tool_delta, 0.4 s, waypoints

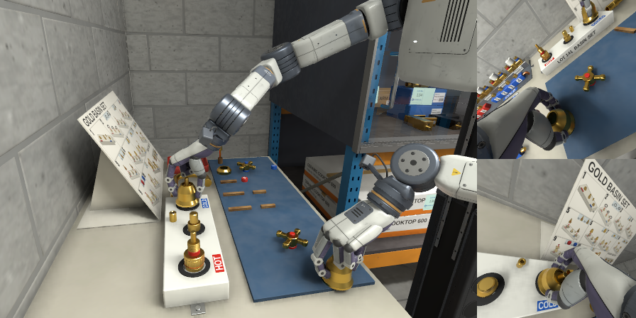R -120 339 676, 0 100 -3, -96 0 27, 40, tips 14 18 124, 24 73 125, 6 73 125, -10 43 56, -22 42 51. L 192 380 461, 0 100 0, 98 0 21, 40, tips 15 -18 124, 24 -72 125, 6 -73 125, -10 -41 58, -21 -39 52. Base. Camera 416, 1 35 94, 100 -2 0

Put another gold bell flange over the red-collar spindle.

R501499500499500534485t504524495i499489498m500489496r500500500l501500500 L500500500500500500485t502477495i498513497m500512496r499499499l500500500 B500500500
